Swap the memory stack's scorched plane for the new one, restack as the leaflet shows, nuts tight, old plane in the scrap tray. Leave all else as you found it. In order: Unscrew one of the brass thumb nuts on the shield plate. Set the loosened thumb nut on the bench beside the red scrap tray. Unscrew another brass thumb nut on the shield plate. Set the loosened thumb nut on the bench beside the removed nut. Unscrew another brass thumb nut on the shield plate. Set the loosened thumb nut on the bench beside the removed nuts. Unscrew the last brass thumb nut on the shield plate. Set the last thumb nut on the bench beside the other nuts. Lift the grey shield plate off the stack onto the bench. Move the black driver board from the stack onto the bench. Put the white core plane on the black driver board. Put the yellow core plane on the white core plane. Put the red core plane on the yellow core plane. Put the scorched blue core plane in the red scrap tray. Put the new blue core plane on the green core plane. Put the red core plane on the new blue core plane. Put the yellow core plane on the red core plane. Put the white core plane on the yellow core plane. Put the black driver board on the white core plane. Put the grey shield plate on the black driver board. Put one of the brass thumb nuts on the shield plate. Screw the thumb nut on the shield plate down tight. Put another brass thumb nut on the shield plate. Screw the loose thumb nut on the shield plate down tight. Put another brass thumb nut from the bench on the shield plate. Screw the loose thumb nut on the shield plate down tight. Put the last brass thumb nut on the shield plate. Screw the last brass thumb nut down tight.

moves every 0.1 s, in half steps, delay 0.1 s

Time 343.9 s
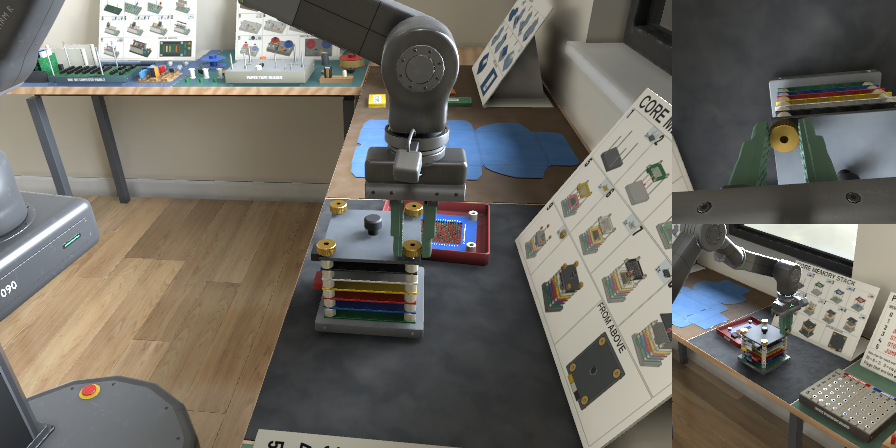C530 R517592393500600500407500536023e442484419

R500500502500618500500
R500500502500618500500
R500500502500618500500
R502500502500618498500
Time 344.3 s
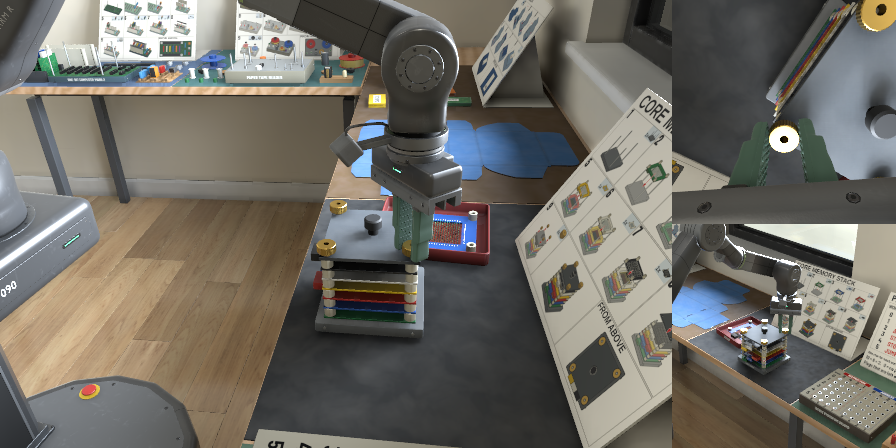C530 R516592394499600500470500595023e442484419

R502500500500618498500
R502500500500620498500
R502500500500620498500
R502500500500618498500
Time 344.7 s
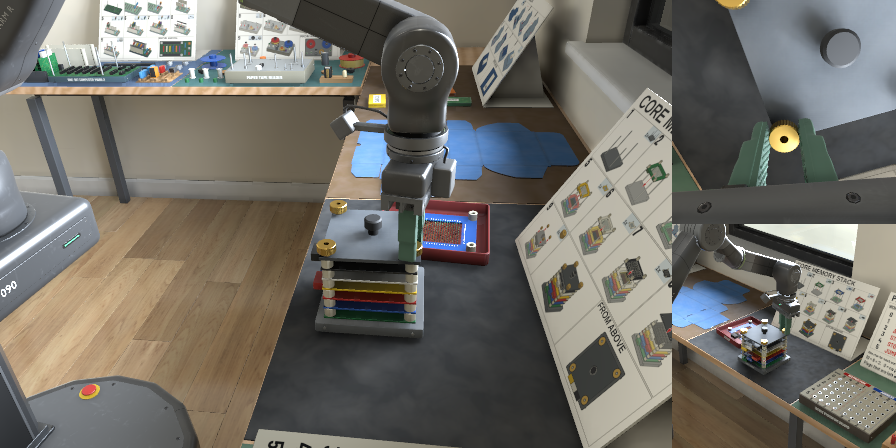C530 R517592394500600500556500583023e442484419

R502500498500618500500
R502500498500618500500
R502500498498618500500
R502500498498618500500
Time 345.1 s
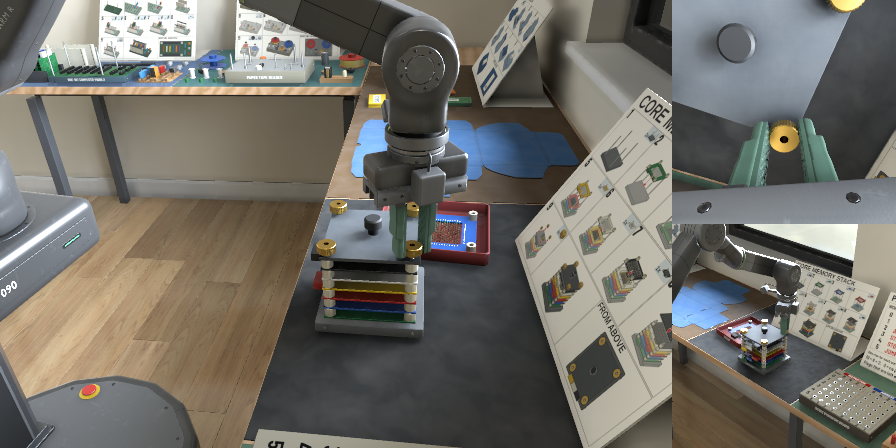C530 R517592394500600501600500508023e442484419

R500500498498620500500
R499500496498620500500
R499500496500618500500
R499500496500618500500
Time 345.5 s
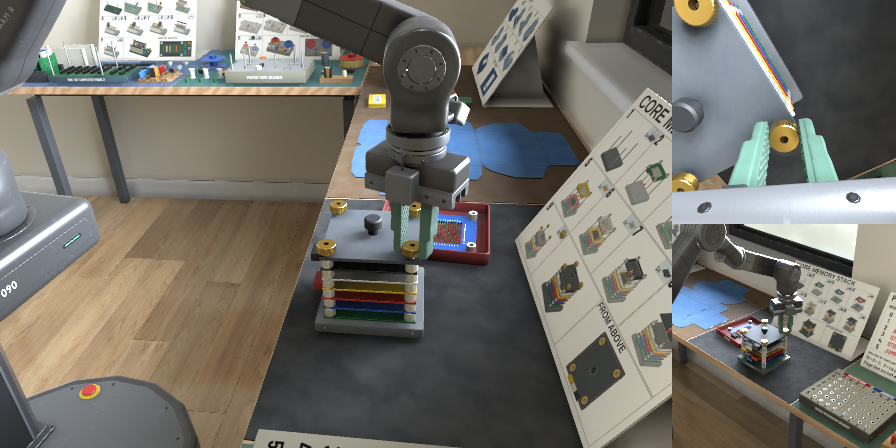C530 R517592394500600500568500427023e442484419

R497500496498610500500
R498500498500570500500
hold
hold
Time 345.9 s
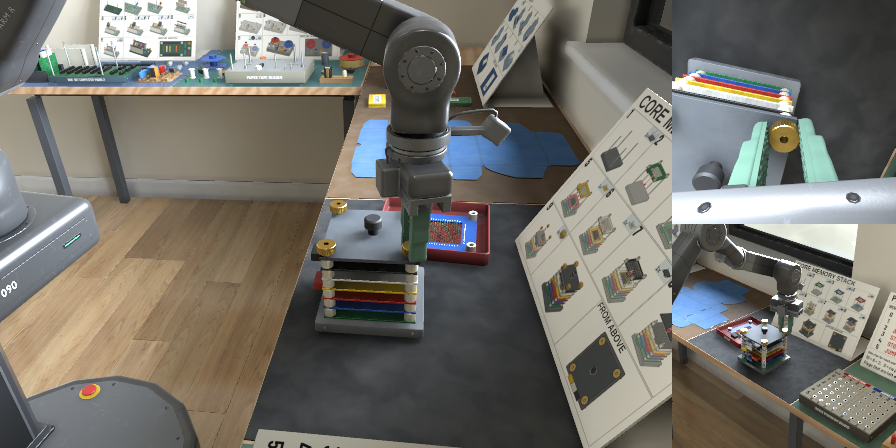C530 R517592394500600500512500401023e442484419

hold
R498500498500498500510
R498500498500488500508
R496498499500446500500
R496498499500404500500
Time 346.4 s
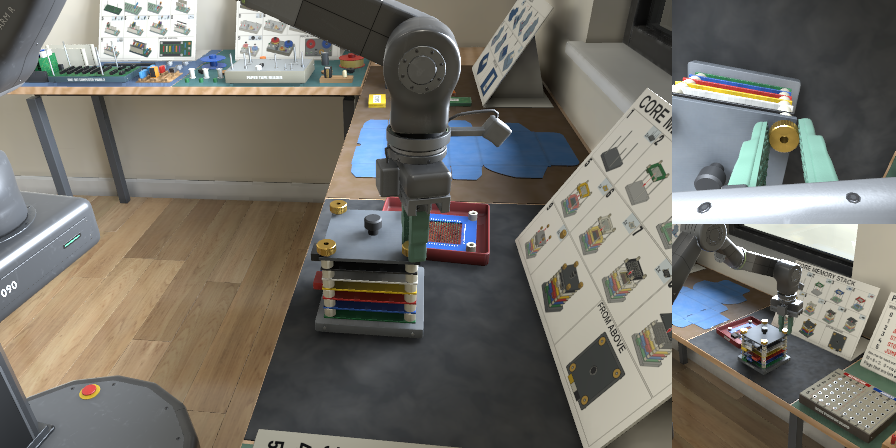C530 R517592394500600500520500402031e442484418

R498496498500386498500
R498496500500384498500
R498498500500382500500
R498498500500382500500
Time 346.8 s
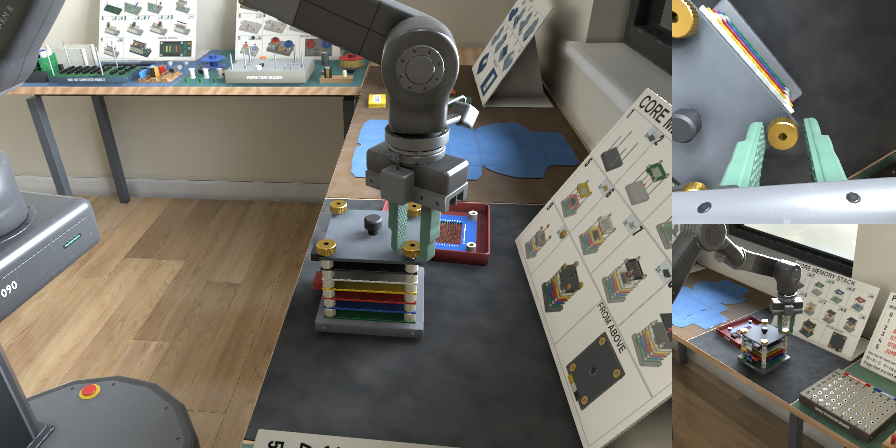C530 R517591394500600500587500450031e442484419

R500498500500382500500
R498498500500382500500
R498500500500382500500
R498498500500382500500
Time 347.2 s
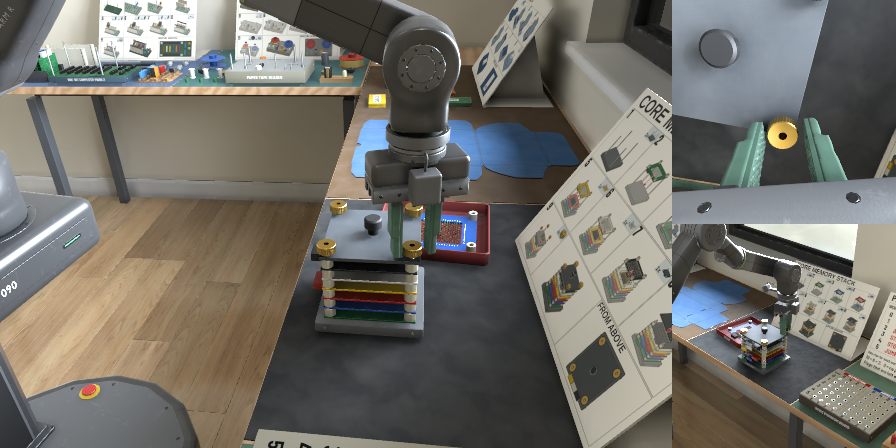C530 R517592394500600500593500537031e442484419

R498498500500384500500
R498498500500384500500
R498498498500382500500
R498498498500382500500
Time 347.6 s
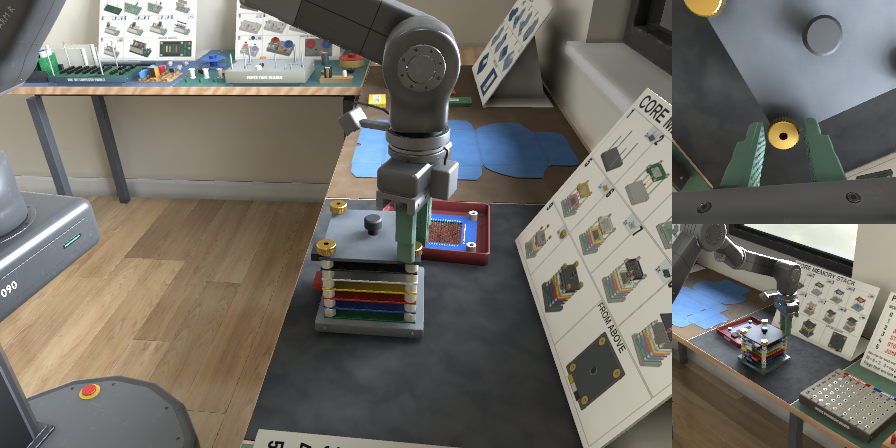C530 R517592394500600500530500595031e442484419

R498498500500382500500
R498500500500382500500
R498500500500382500500
R498498500500382500500
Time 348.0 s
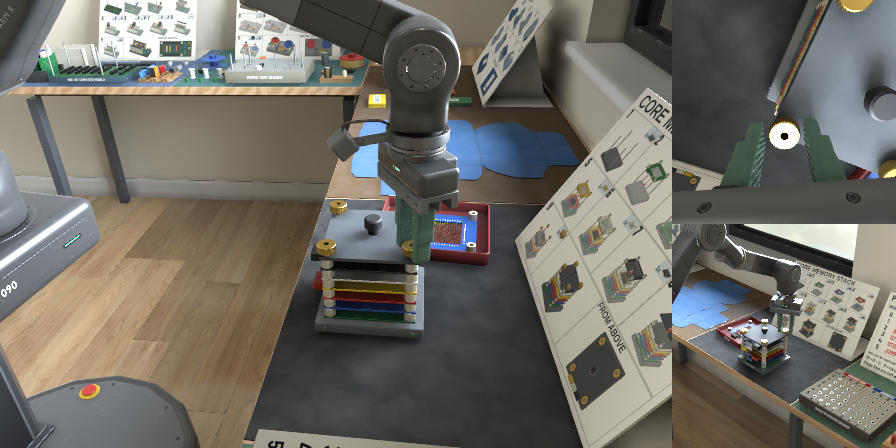C530 R517592394500600500454500589031e442484419

R498498500500382500500
R498498500500384500500
R498498500500384500500
R498498500502382500500
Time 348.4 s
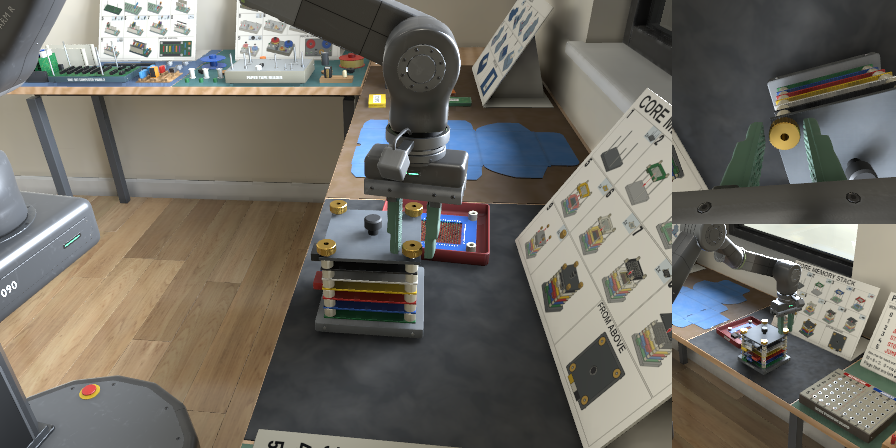C530 R517592394500600500402500521031e442484419

R498498498502382500500
R498498498500382498500
R498498500500382498500
R498498500500390500485
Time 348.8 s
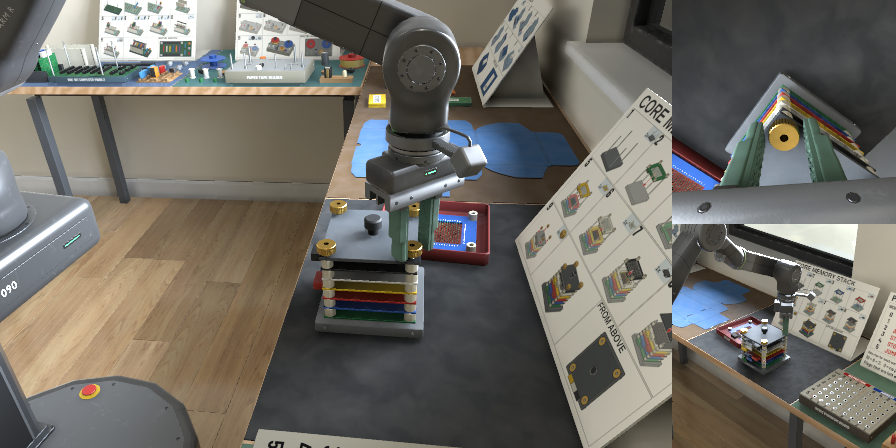C530 R517592394500600500423500437031e442484419

R500500500500430500500
R500500500500480500500
R498498500500544500500
R498498500500594500500
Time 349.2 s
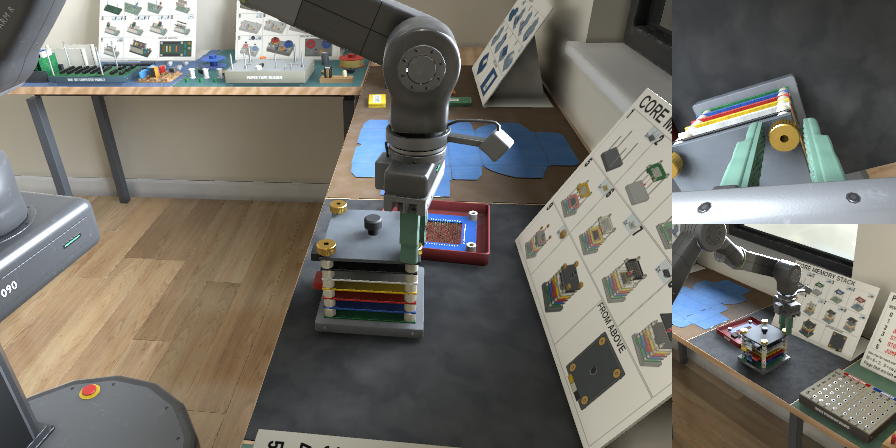C530 R517592394500600500465500406031e442484419

R498498500500614500500
R498498500500618500500
R498498500500618500500
R498498500500618500490
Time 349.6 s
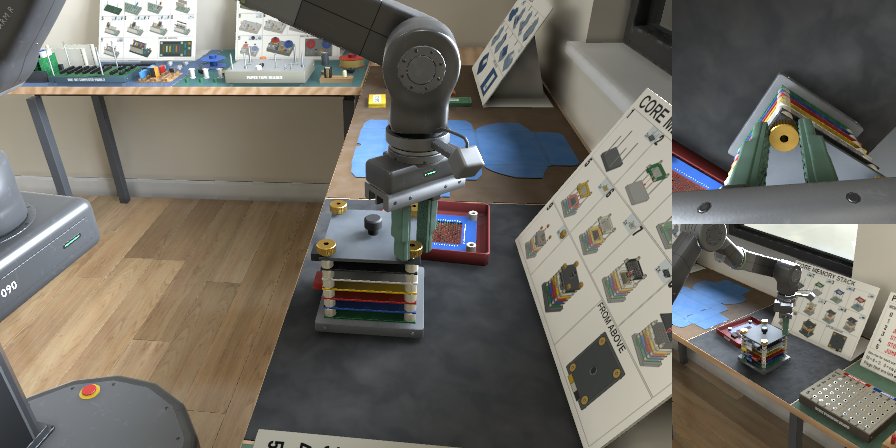C530 R517592394500600500405500470023e442484419

R498498500500620500500
R500498502500620500500
R500498502500618500500
R500498502500618500500
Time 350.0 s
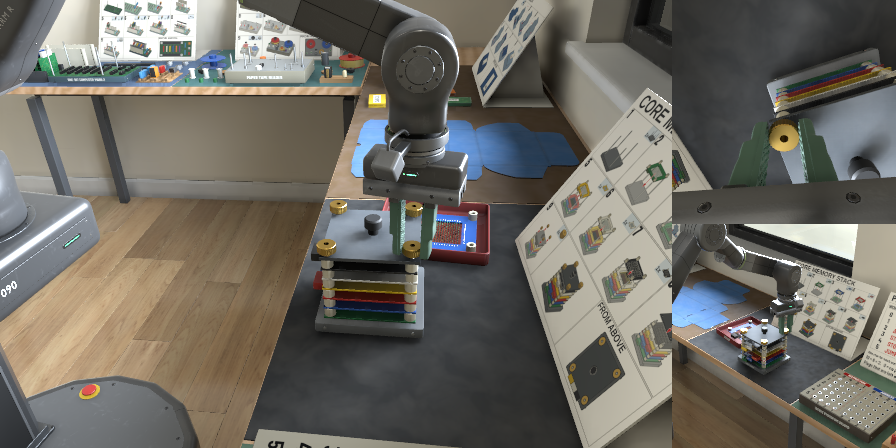C530 R517592394500600500411500546023e442484419

R500498500500618500500
R502498500500618500500
R502498500500618500500
R502498500500618498500
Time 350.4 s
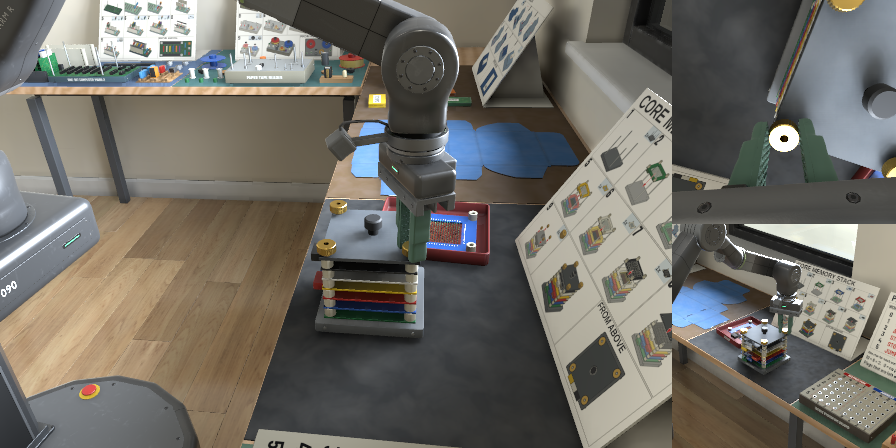C530 R517592394499600500492500600023e442484419

R502498500500620498500
R502498500500620498500
R502498498500618500500
R502498498498618500500
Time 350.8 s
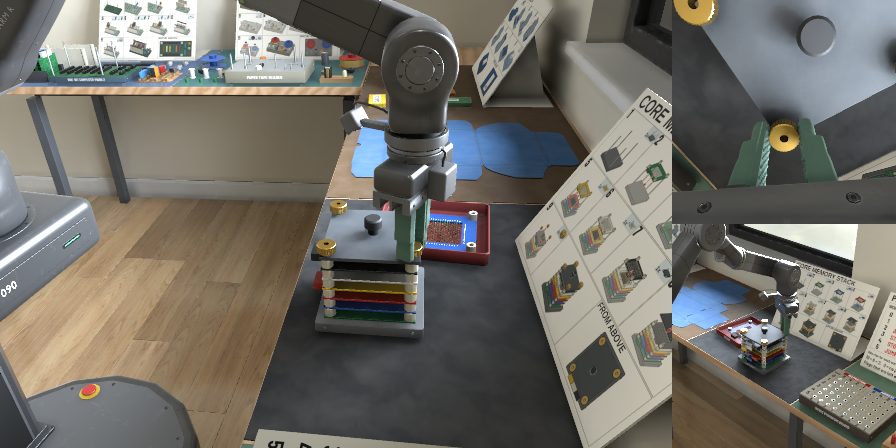C530 R517592394500600500573500568023e442484419

R502498498498618500500
R500498498498618498500
R500498498498620498500
R500498498500620500500
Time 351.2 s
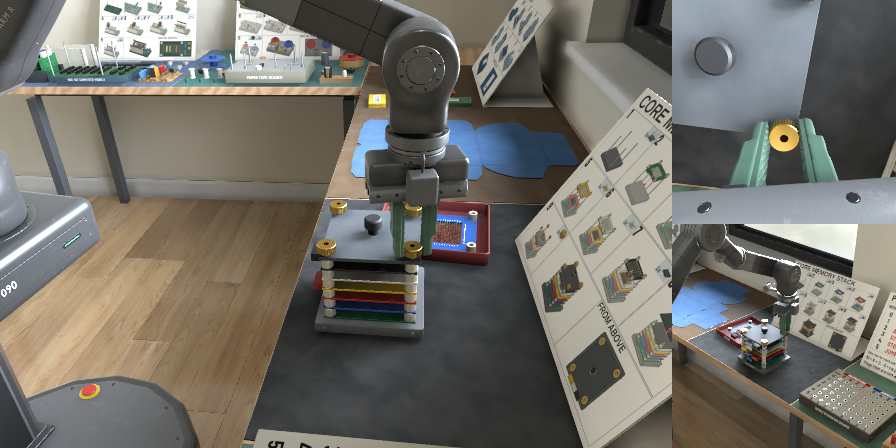C530 R517592394500600500599500486023e442484419

R499498496500618500500
R499498496500618500500
R498498498500618500500
R498498498500610500500
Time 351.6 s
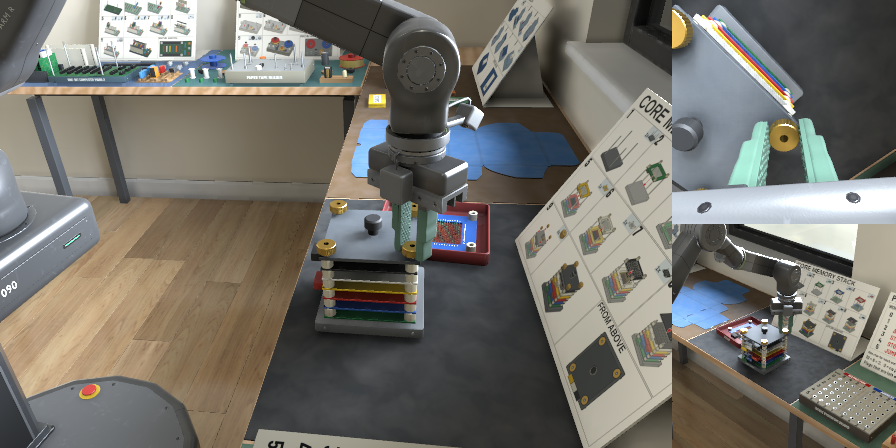C530 R517592394500600500550500414023e442484419

R498498498500570500500
hold
hold
hold
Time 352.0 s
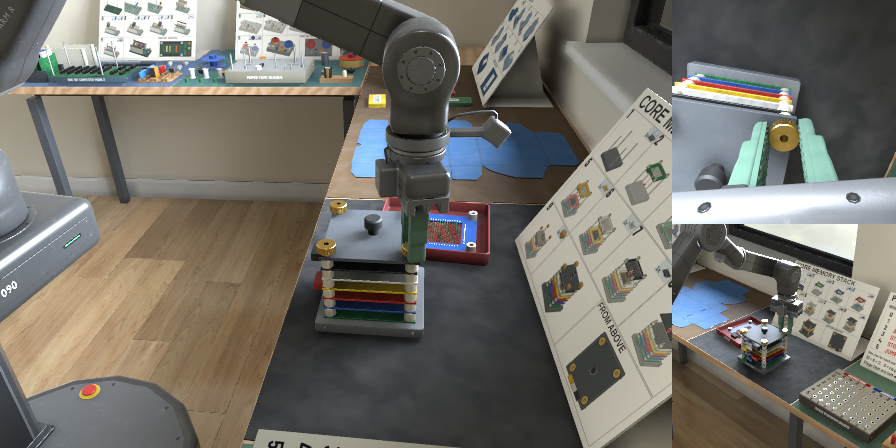C530 R517592394500600500511500401023e442484419

R498498498500498500510
R498498498500488500508
R498498498500448500500
R498498500500404500500
R498498500500386500500
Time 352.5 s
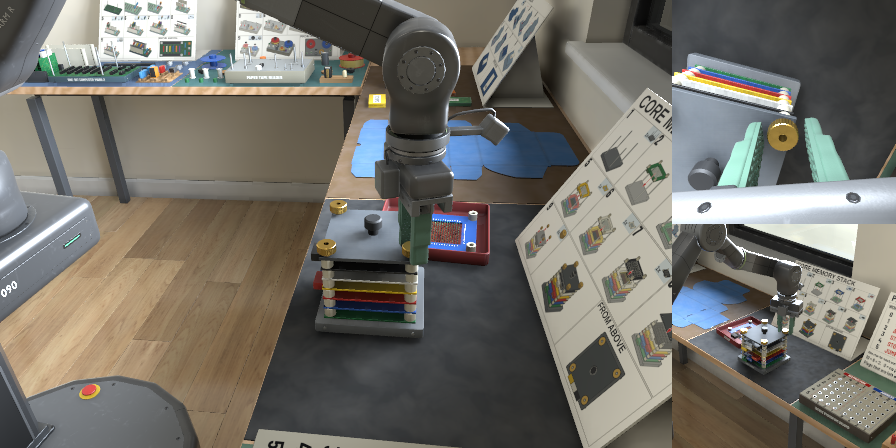C530 R517592394500600500528500404032e442484418

R498498500500384500500
R498498500500382500500
R498498500500382500500
R498498500500382500500
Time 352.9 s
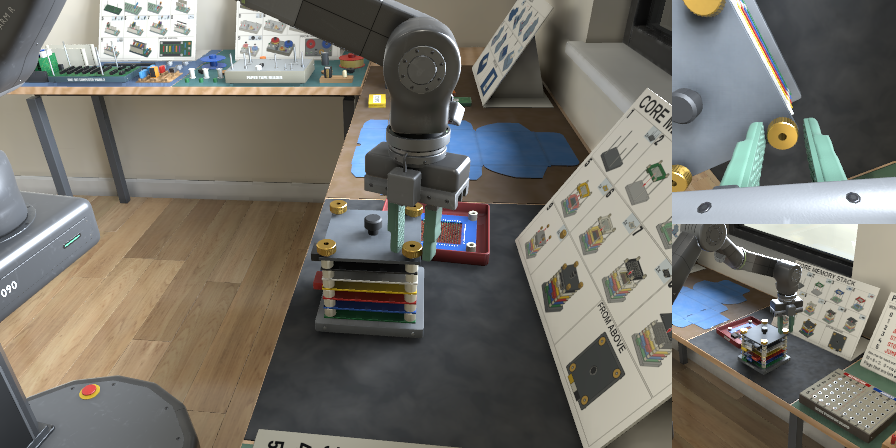C530 R517592394500600500592500460031e442484419

R498498500500382500500
R498498500502382500500
R498498500502382500500
R498500498500382500500
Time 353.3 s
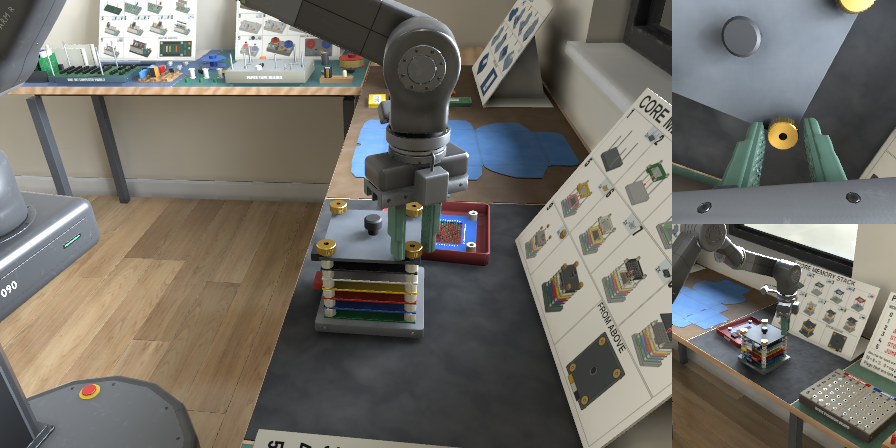C530 R517592394500600500583500556031e442484419

R498500500500384500500
R498498500500384500500
R498498500500382500500
R498498500500382500500
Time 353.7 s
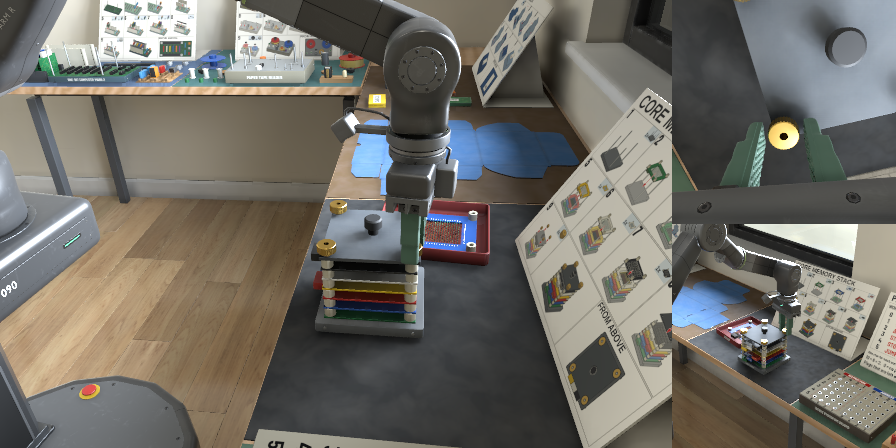C530 R517592394500600500509500600031e442484419

R498498500500382500500
R498498498500382500500
R498498498502382500500
R498498500502382500500
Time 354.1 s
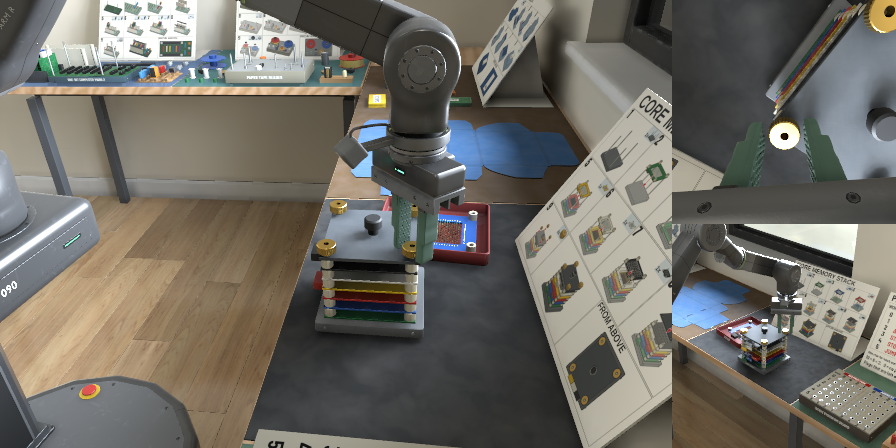C530 R517592394500600500428500569031e442484419

R498498500500382498500
R498498500500382498500
R498498500500384500500
R498500500500384500500
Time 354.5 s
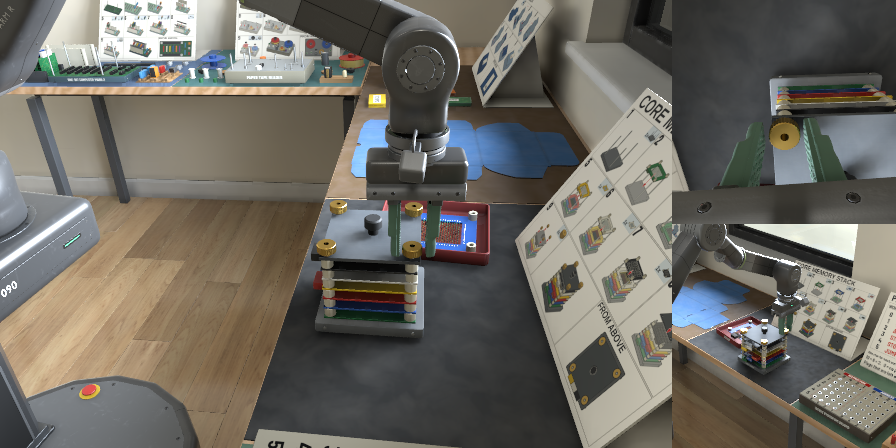C530 R517592394500600500401500487031e442484419

R498500500500382500500
R498498498500382500500
R498498498500390500485
R498498500500430498500
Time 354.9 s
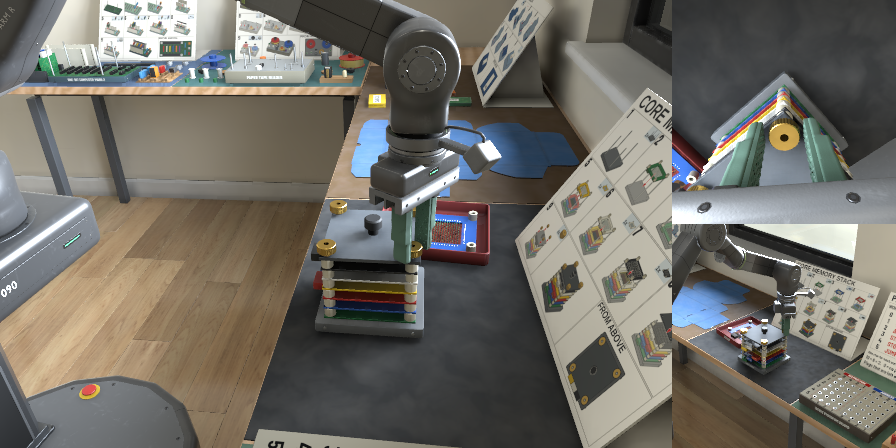C530 R517592394499600500447500415031e442484419

R498498500500480498500
R498498500500544500500
R498498500500594500500
R498498500500614500500
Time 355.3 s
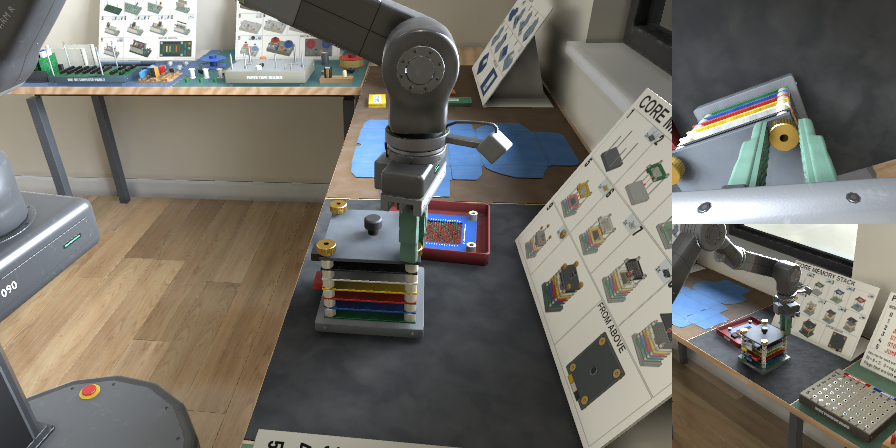C530 R517592394500600500444500417023e442484419

R498498500500618500490
R498498500500618500500
R500498500500618500500
R500498500500620500500
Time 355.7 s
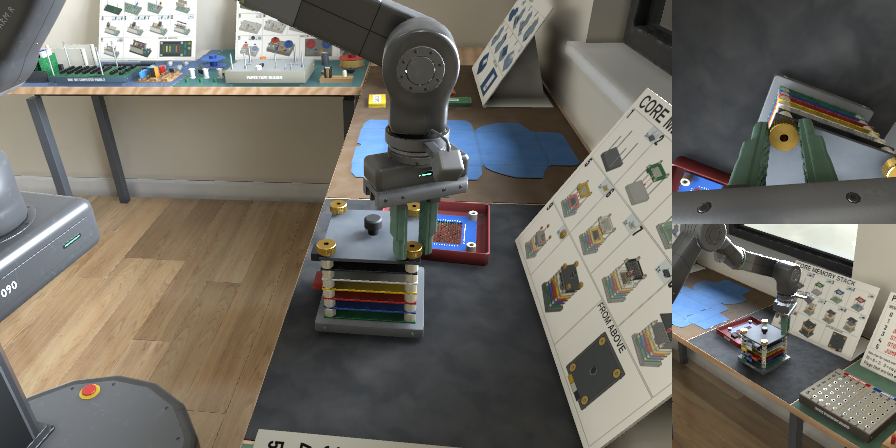C530 R517592394500600500402500480023e442484419

R500498500500620500500
R500498500500618500500
R500498500500618500500
R500498500500618500500
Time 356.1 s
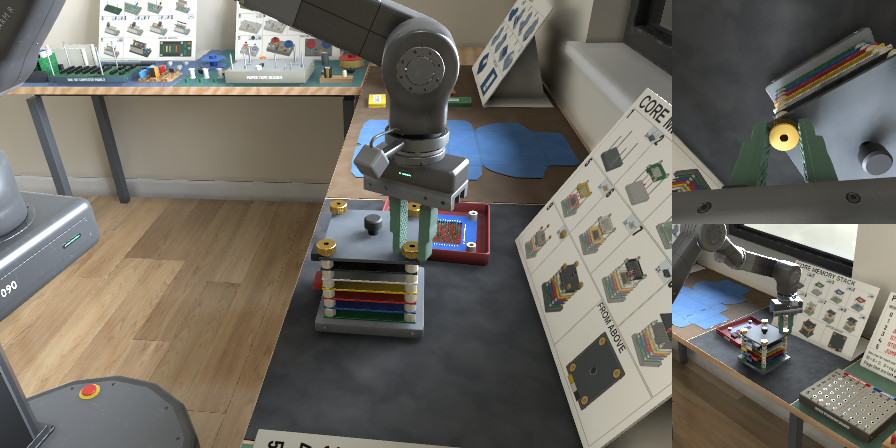C530 R517592394500600500431500573023e442484419

R500498500500618500500
R500498500500618500500
R500498500500620500500
R500498500500620500500
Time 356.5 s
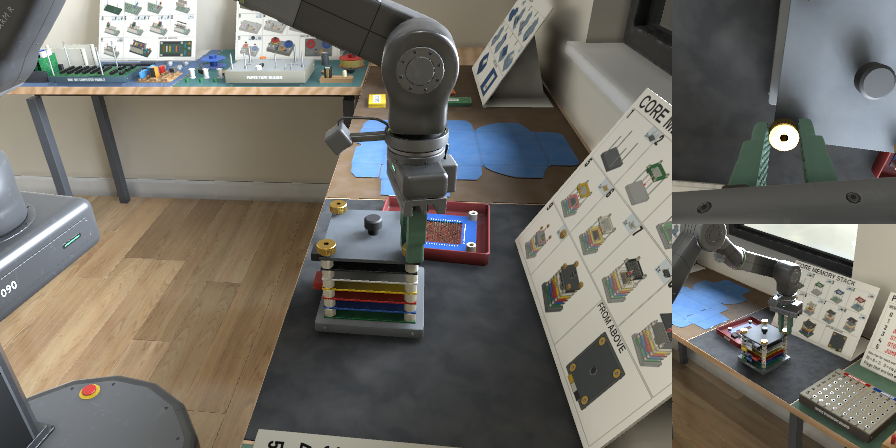C530 R517592394500600500514500599023e442484419

R500498500500618500500
R500498500500618500500
R500498498500618500500
R500498498500618500500
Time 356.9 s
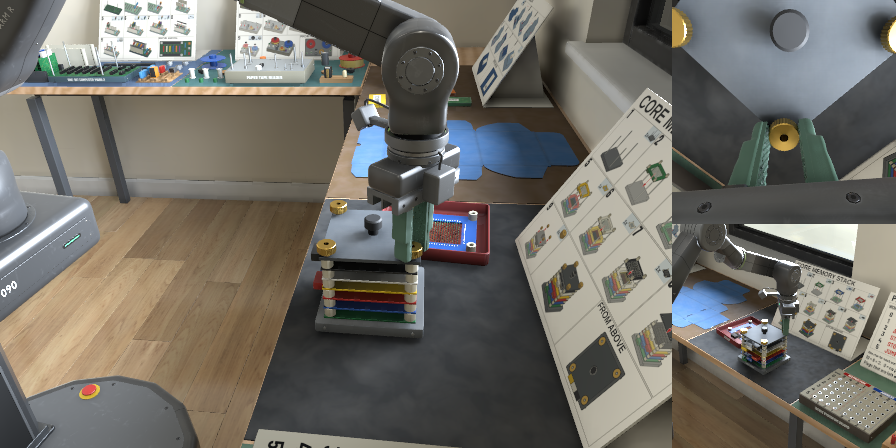C530 R517592394500600500586500551023e442484419

R500498498500618500500
R500498498500620500500
R500498498500620500500
R500498498500618500500
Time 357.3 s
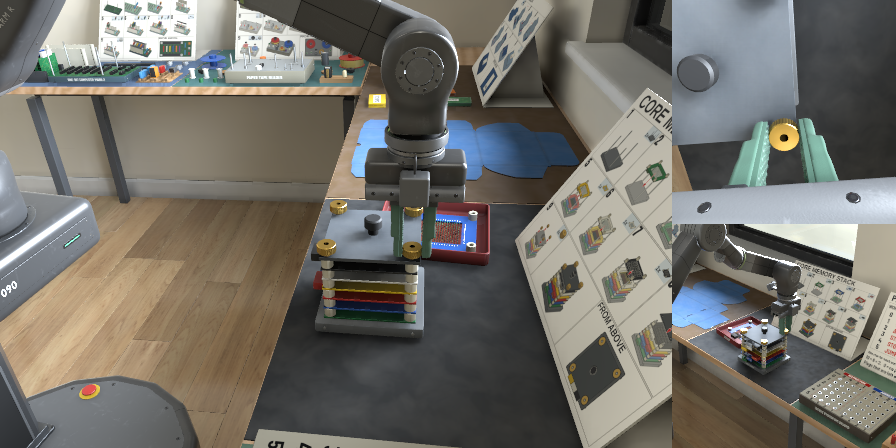C530 R517592394500600500593500464023e442484419

R500498498500618502500
R500498498500618502500
R498498498500610500500
R498498498500570500500
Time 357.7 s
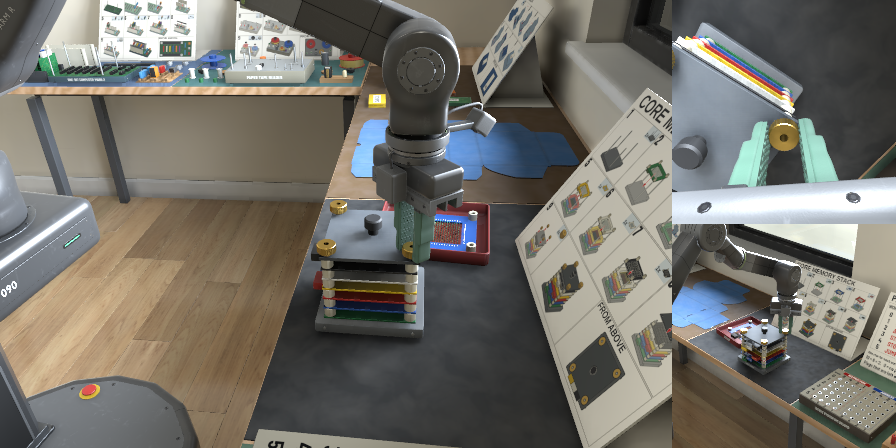C530 R517592394500600500531500405023e442484419

hold
hold
hold
R498498498500498500510
R498498498500488500508
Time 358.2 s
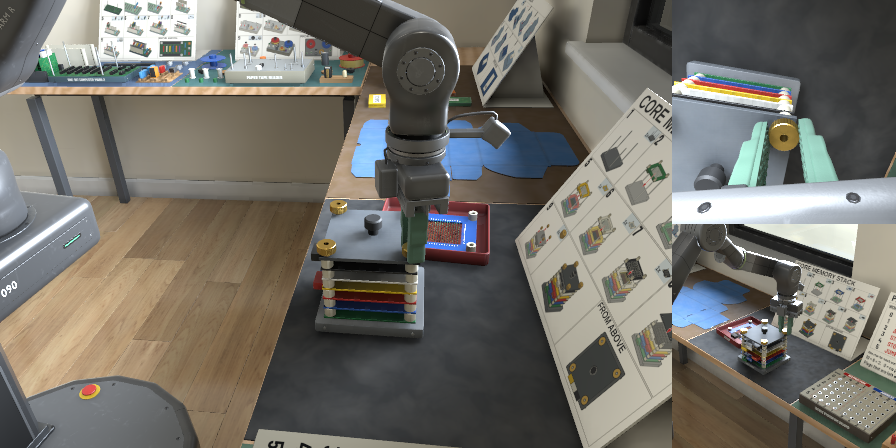C530 R517592394500600500511500401023e442484419

R498498498500448500500
R498498498500404500500
R498498498500384500500
R498498500500382500500
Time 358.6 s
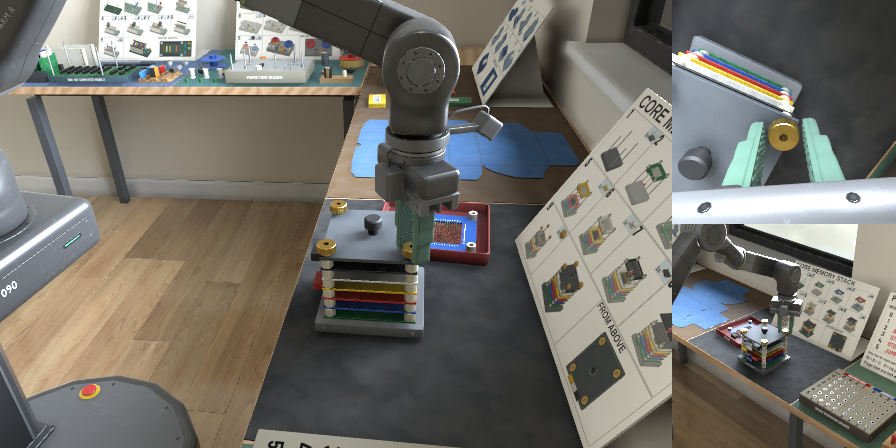C530 R517592394500600500547500412032e442484419

R498498502500384500500
R498498500500382500500
R498498500500382500500
R498498500502382500500
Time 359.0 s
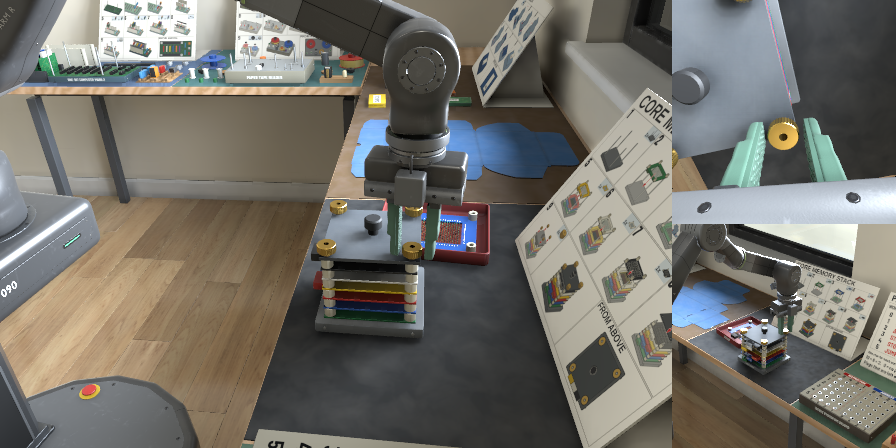C530 R517592394500600500598500482031e442484419

R498498500502382500500
R498498498500382500500
R498498500500382500500
R498498500500384500500
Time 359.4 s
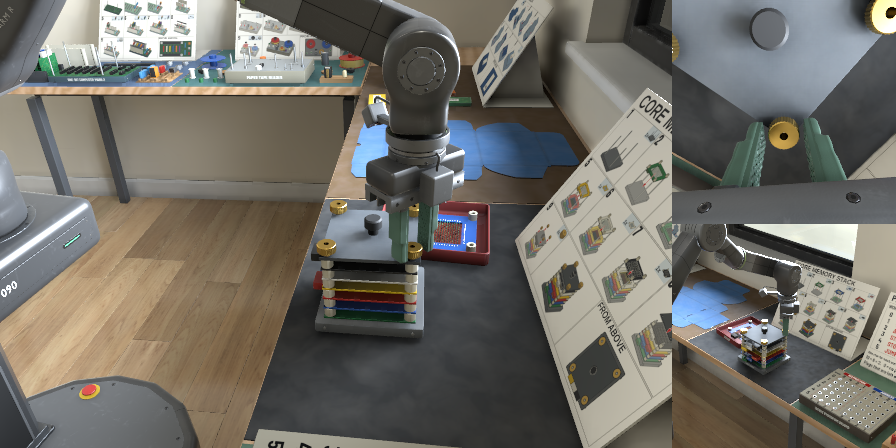C530 R517592394500600500568500573031e442484419

R498500500500384500500
R498500500500382500500
R500498500500382500500
R498498500500382500500
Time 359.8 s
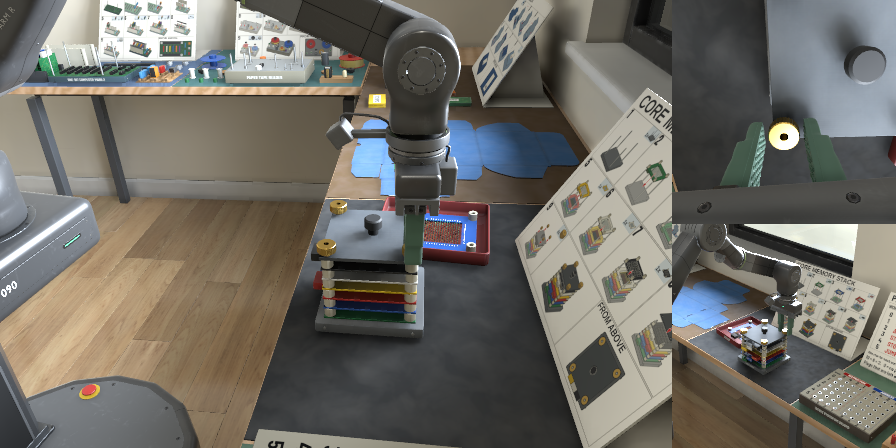C530 R517592394500600500486500599031e442485419

R498498500500382500500
R498498498502382500500
R498498498502382500500
R498498500500382498500
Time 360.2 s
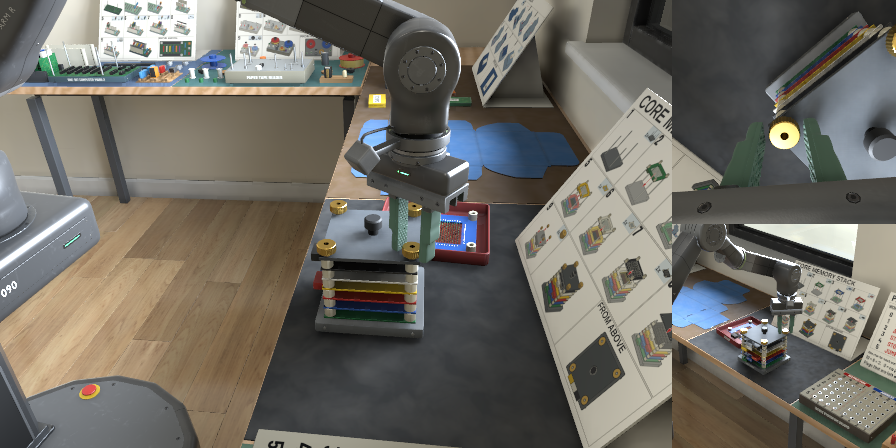C530 R517592394499600500414499551031e442485418

R498498500500382498500
R498498500500384500500
R498500500500384500500
R498498500500382500500
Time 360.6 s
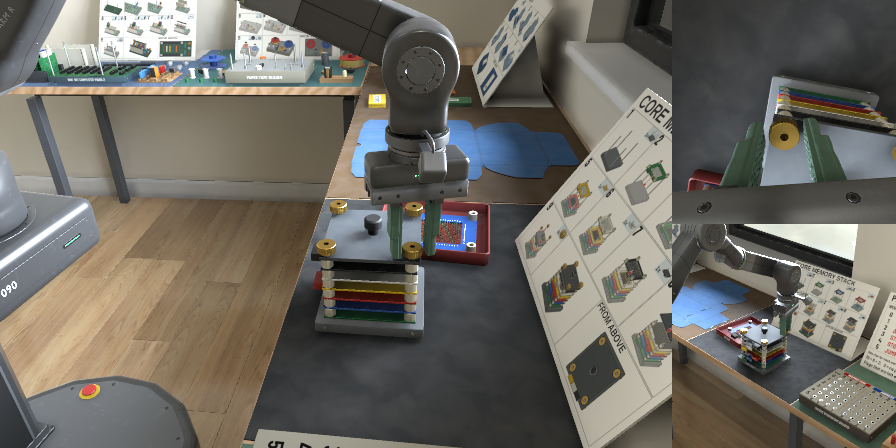C530 R517592394500600500406500466031e442484419

R498498500500382500500
R500498500500390500485
R498498500500430500500
R498498498500480498500
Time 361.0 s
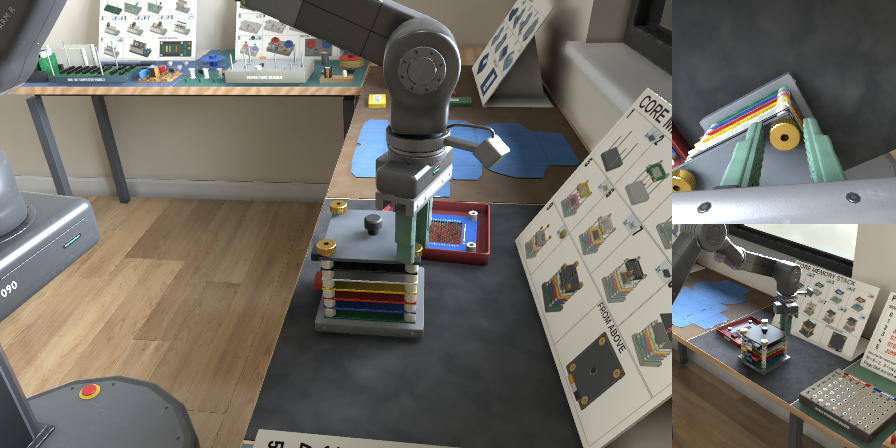C530 R517592394499600500461500408030e442485419

R498498500500544498500
R498498500500594500500
R498498500502614500500
R498498500500618500490
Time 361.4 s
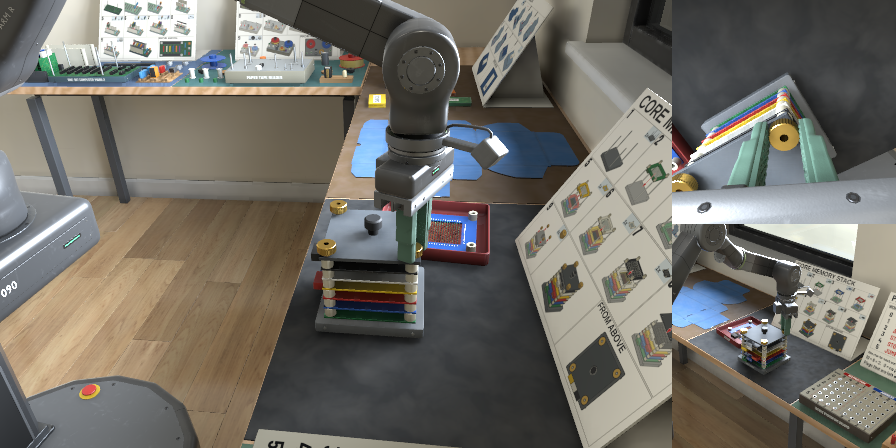C530 R517592394500600500435500424024e442484419

R498498500500618500500
R498498500500618500500
R498498500500620500500
R500498500500620500500
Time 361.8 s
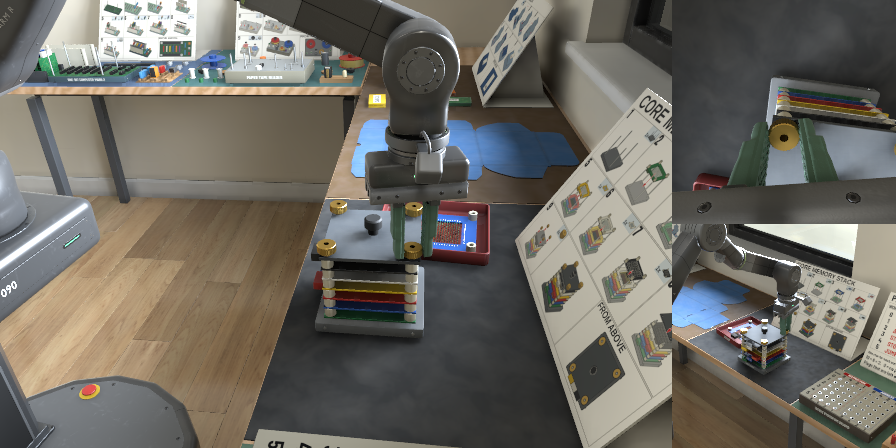C530 R517592394500600500401500514024e442484419

R500498500500618500500
R500498500500618500500
R500498500500618500500
R500498500500618500500
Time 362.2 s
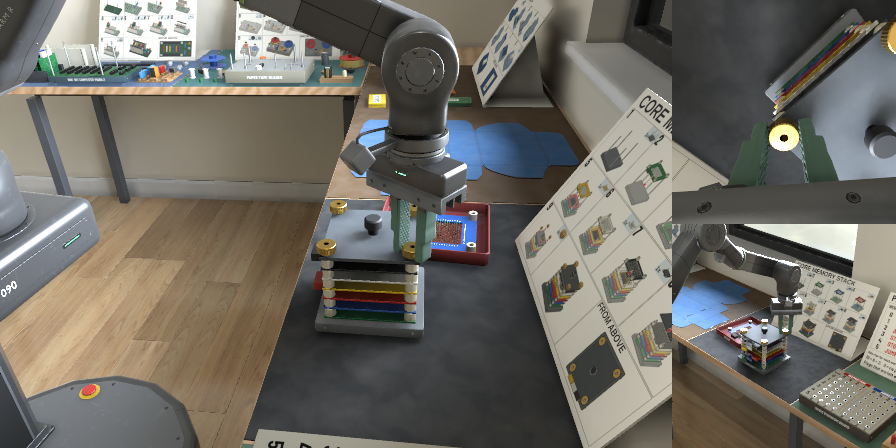C530 R517592394500600500449500586024e442484419

R500498500500618500500
R500498500500620500500
R500498500500620500500
R500498500500618500500
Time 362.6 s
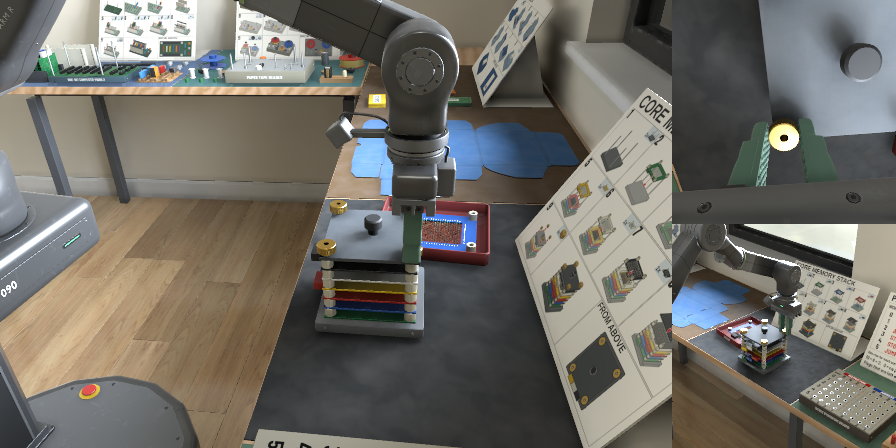C530 R517592394500600500525500597024e442484419

R500498498500618500500
R500498498500618500500
R500498498498618500500
R500498498498618500500
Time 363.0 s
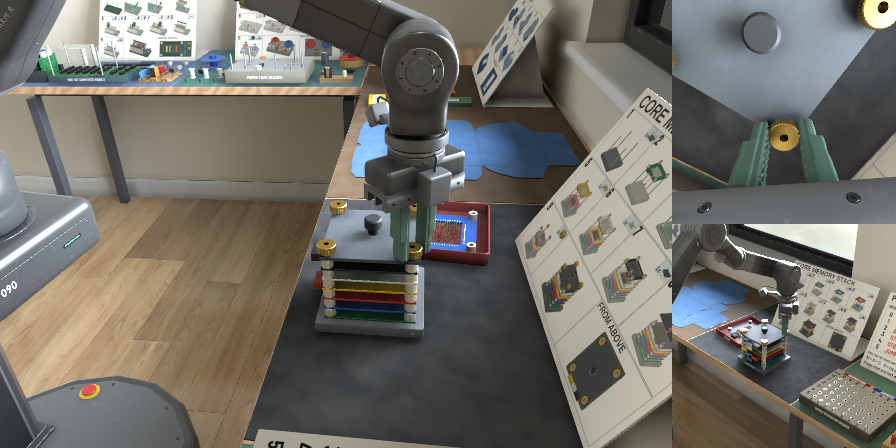C530 R517592394500600500595500530024e442484419

R500498498500620500500
R500498498500620500500
R500498498500618500500
R500498498500618500500
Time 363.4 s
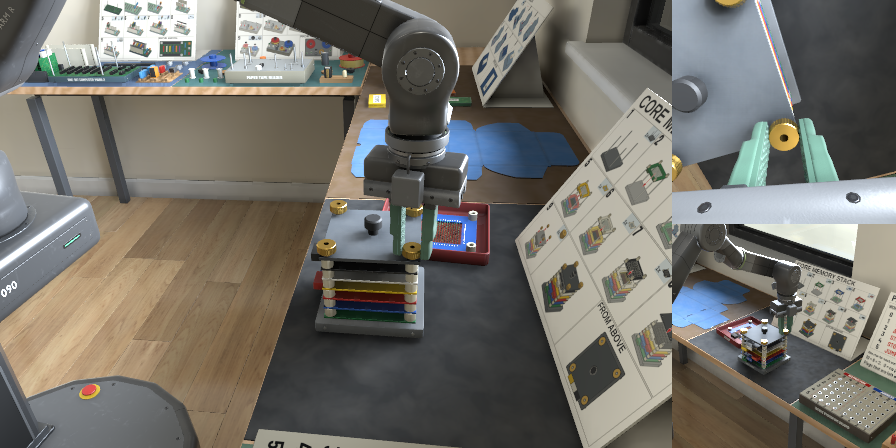C530 R517592394500600500583500444024e442484419

R498498498500618500500
R498498498500610500500
R498498498500570500500
hold
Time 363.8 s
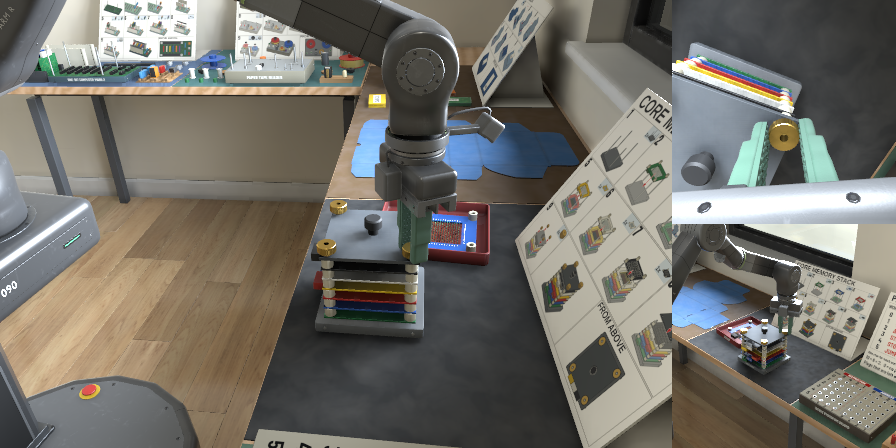C530 R517592394500600500522500402024e442484419

hold
R498498498500500500500
R498498498500500500510
R498498498500498500507
R498498498500488500500
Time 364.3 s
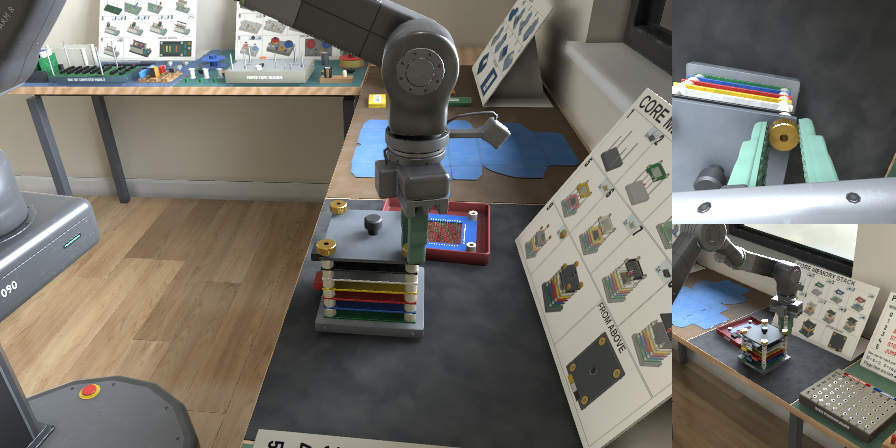C530 R517592394500600500511500401028e442484419

R498498500500448500500
R498498500500406500500
R498498500500386500500
R498500500500382500500
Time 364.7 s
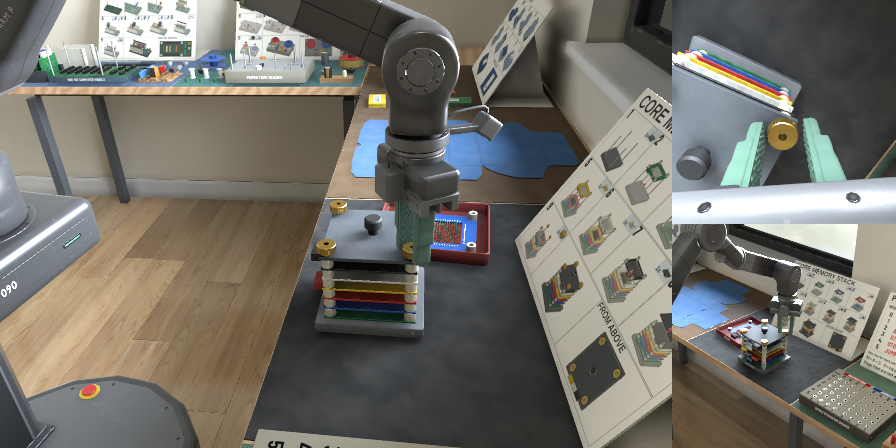C530 R517592394500600500557500418031e442484419

R498500500500382500500
R498498500500382500500
R498498500500382500500
R498498500500382500500
